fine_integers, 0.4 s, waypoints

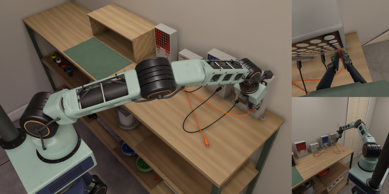R 724 -296 77, 42 1 -91, 1 -100 -1, 13. Base. Camera -42 -630 876, 42 59 -69, 76 -64 -8
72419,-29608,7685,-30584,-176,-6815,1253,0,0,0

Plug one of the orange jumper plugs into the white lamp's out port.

72249,-29446,7687,-30586,-170,-6813,0,1,18,2
